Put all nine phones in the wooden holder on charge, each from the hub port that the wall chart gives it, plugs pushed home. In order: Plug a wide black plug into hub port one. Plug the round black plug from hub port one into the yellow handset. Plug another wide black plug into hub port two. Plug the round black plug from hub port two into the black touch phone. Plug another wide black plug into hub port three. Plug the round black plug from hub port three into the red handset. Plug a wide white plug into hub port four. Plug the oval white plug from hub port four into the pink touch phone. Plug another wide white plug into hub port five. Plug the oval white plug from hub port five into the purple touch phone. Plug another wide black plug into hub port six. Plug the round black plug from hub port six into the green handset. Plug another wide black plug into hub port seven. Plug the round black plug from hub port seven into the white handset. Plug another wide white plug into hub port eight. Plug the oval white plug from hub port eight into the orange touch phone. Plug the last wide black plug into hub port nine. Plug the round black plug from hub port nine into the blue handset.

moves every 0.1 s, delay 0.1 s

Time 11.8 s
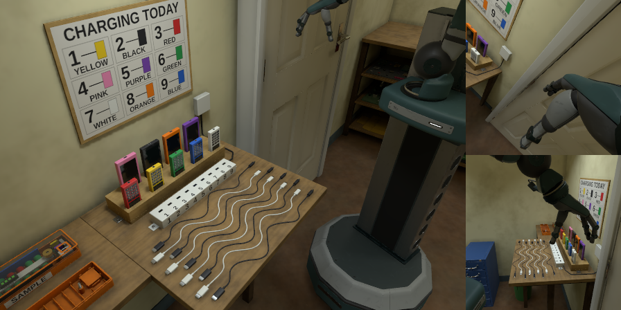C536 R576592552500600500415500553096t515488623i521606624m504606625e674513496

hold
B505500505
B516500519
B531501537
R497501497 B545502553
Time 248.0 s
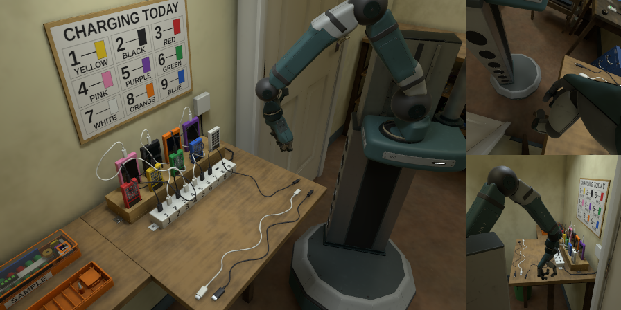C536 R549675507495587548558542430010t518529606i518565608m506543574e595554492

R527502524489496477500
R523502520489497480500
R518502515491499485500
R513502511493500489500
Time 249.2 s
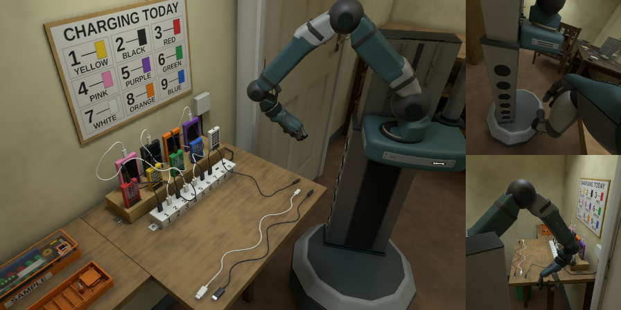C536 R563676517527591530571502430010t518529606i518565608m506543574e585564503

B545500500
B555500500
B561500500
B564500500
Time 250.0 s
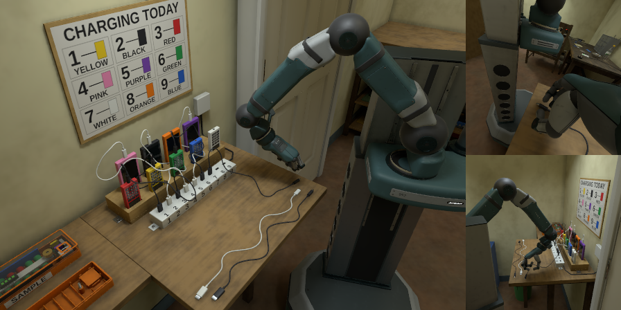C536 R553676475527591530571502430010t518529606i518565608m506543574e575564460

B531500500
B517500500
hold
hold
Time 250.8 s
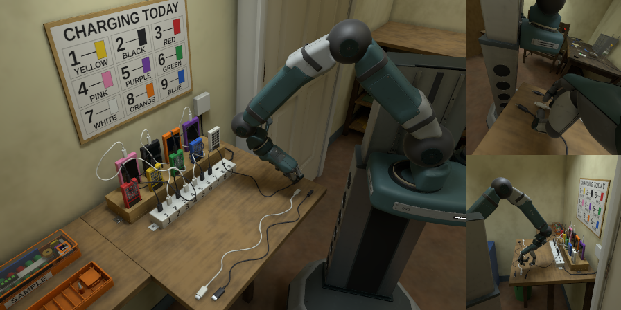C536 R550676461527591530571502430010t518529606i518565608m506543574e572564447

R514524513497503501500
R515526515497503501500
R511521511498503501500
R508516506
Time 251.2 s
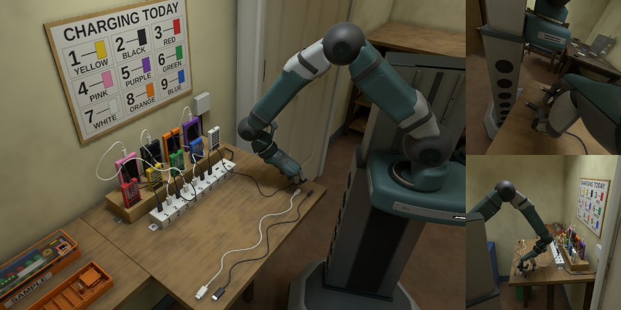C536 R555684466528592526569500427010t518529606i518565608m506543574e570567451

R505512504500501500500
R502509502500501500500
R500506501
R500503500
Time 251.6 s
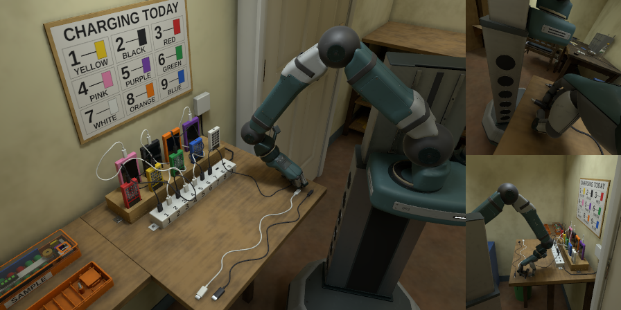C536 R557689468528593525567500426010t518530606i518565608m506543574e569570454

hold
Ri499500500
hold
Rt500504500i500495500
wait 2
Rt500503500i501495500
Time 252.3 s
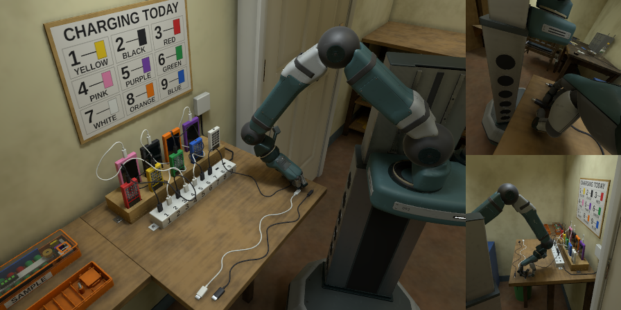C536 R557690468528593525567500426006t518532606i518562607m506543574e568570455

hold
Ri500496501
Rt499502501i500496501
Rt500499500i499500500
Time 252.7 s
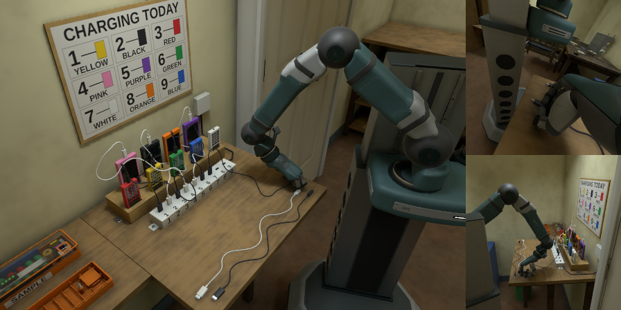C536 R557690468528593525567500426001t518535606i519558608m506543574e568570455

Rt500501499i501498499m500500499
Rt500504497i501495497m500500497
Rt500507496i501493496
R500501499m500500497
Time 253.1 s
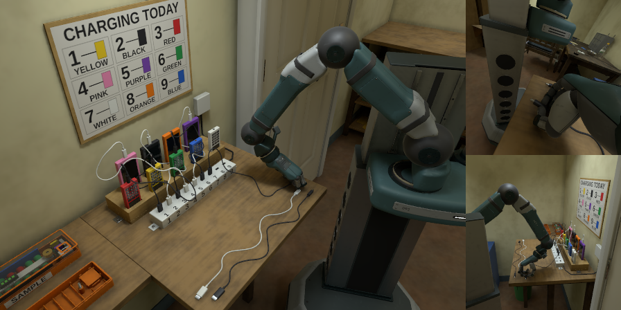C536 R557690468528593525567500426000t518535605i519556607m506543573e568570455

Rt501507497i502493497m500500497
Rt501506498i501494498m500500497
Rt501507497i501493497m500500497
Rm500500497
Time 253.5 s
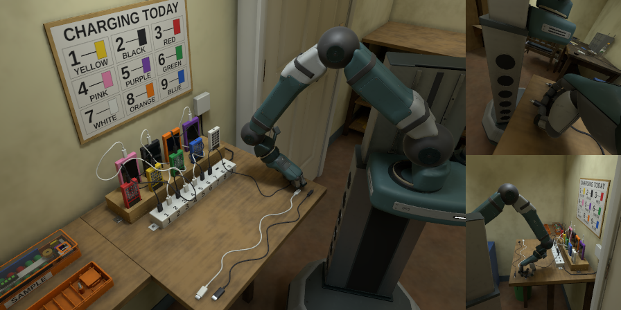C536 R557690467528593525567500426000t518536605i520555607m506543569e568570454

R500500500t501508497i501492496m500500497
R500495500m500500497
R500489500
R500482500t500505498i501495497m500501498
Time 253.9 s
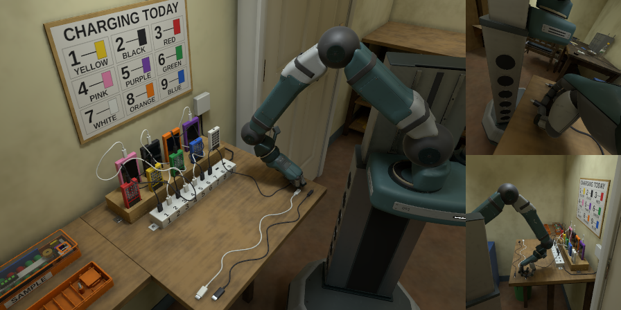C536 R557689468528593525567500426000t518536606i519555608m507543566e569570454

R498477501501501501500t500503499i501497498m500501498
R492474504505503506500
R486474507510506512500
R480478509514510516500
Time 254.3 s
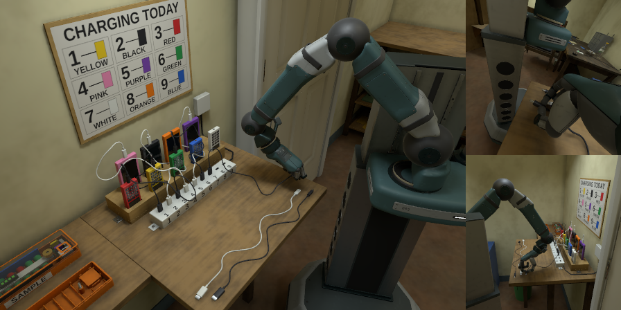C536 R555680468525593528566505425000t518536606i519555608m507544563e574564452

R476481511515513519500
R473482513515514522500
R474483513514514523500
R474483513513514523500i500496498
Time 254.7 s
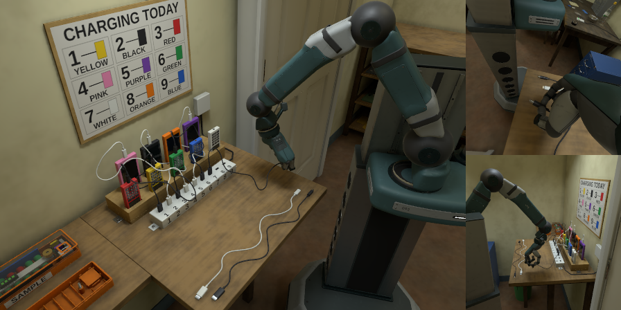C536 R545671473506589544546537419000t518536606i519555608m507544563e585554448

R473483513512515524500t501505498i501495498
R473484513511515524500i501494497m500501500
R474484513509515524500t501506497
R473484513508515525500t501507496i501493496
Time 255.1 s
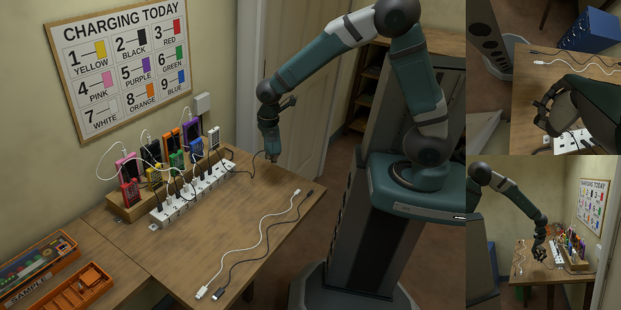C536 R533664480489579560512561422000t518536606i519555608m507545563e594548445

R473484512507515526500t501508496
R473484512506514526500i501492495
R473484512505513526500t501509496
R472484512504513527500
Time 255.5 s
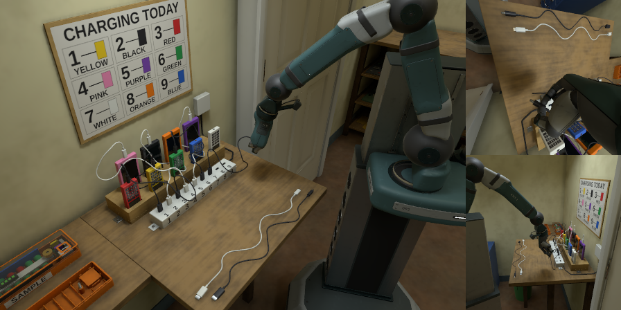C536 R521657486477566571471565430000t518536606i519555608m507545563e600545443

R472485512503513528500
R472485513502512528500
R472485513501511528500
R472485513500510529500
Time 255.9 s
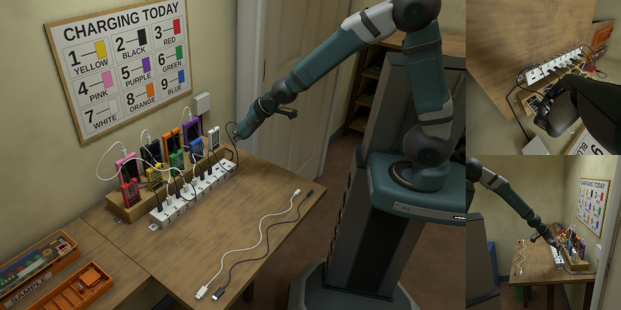C536 R509649492468552579436549441000t518536606i519555608m507545563e601545443

R472485513500508529500
R473487512500507527500
R475490512499505525500
R477497512499504519500
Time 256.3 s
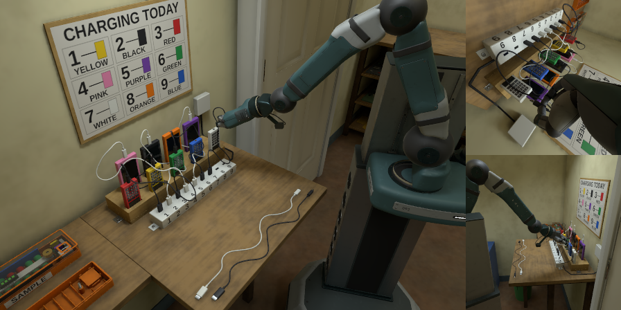C536 R497642498460538583415517451000t518536606i519555608m507545563e595548446

R480503512500502513500
R485508509500501506500
R490509507
R495505504t500507497i501492496
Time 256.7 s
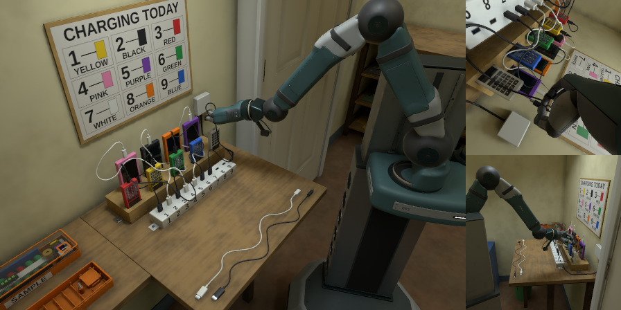C536 R489642503457531584411499454000t518536606i519555608m507545563e587553450

R498502501t500504498i501495498m500500499
R499500499500500501500
R500500499m500499500
Rm500500501
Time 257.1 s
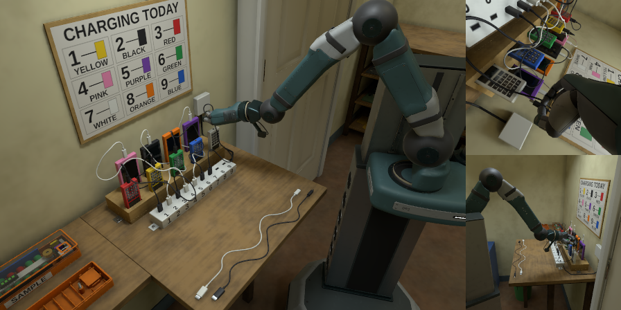C536 R487643504457531585411499455000t518536606i519555608m507545562e585555451

hold
hold
R501503498
R501507497
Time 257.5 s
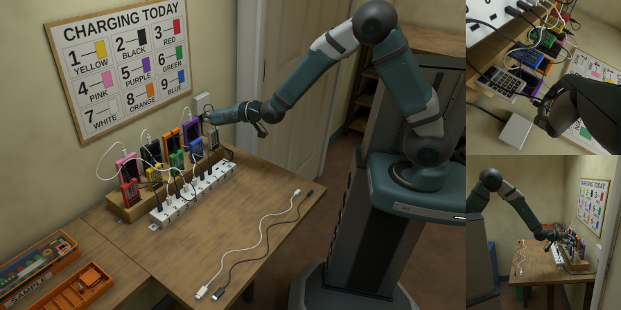C536 R487644504456531585411498455000t518536606i519555608m507545563e585555451

R501510497
R500510499
R500509500500500500500
R500506500
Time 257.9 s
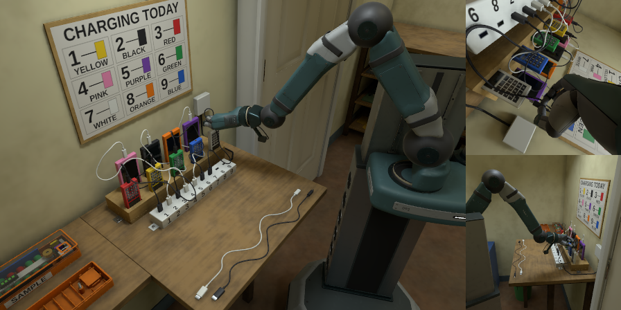C536 R488647503456531584411498454000t518536606i519555608m507545563e583556452

R500505500
R500505500
R500505500
R500504500
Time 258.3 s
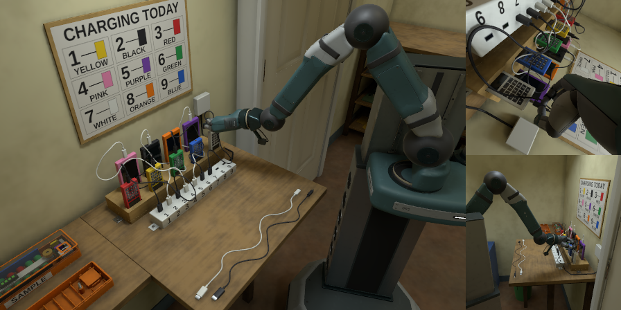C536 R488650503456531584411498454000t518536606i519555608m507545563e582558452

hold
Rt501506498i501494497
Rt501506497i501493496
Rt501507497
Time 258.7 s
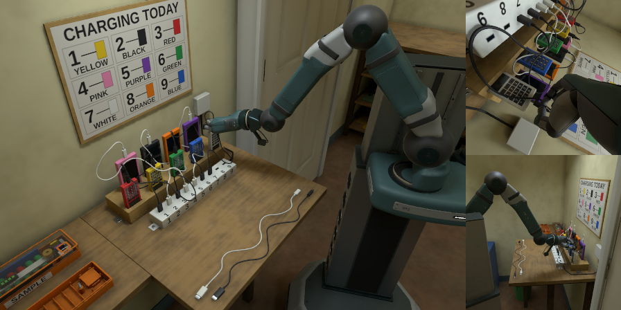C536 R488650503456531584411498454000t517536606i519555608m507545563e581558453

Rt501510495i502490494
R501501499t502516491i503485490
R501502499t503520487i504481486
R500505500
R500508500t503520487
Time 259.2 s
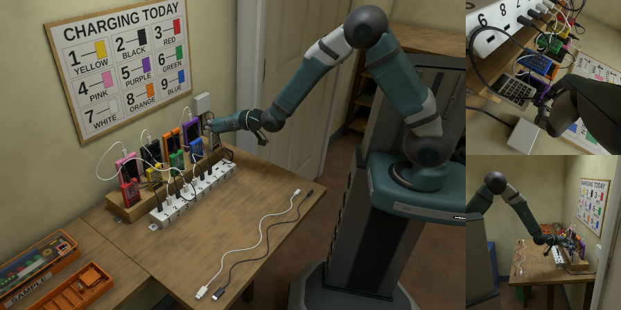C536 R488650503456531584411498454000t517536606i519555608m507545563e581558452

R501510500
R501511500m500500499
R501511501
hold
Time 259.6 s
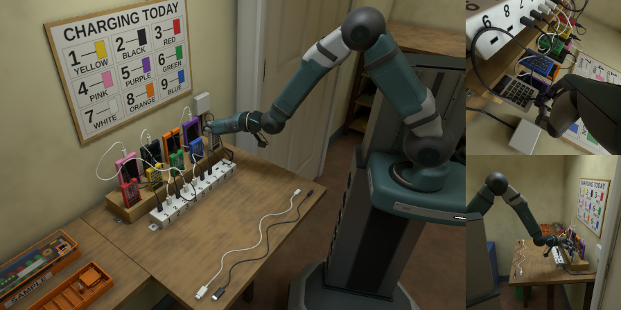C536 R488652503456530584411498454000t516537606i519555609m507545563e580559453

hold
R501505501
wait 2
R501503501i504480486
R501501501t504514492i503486490m500499503
Rt502502499i500498496m500498507
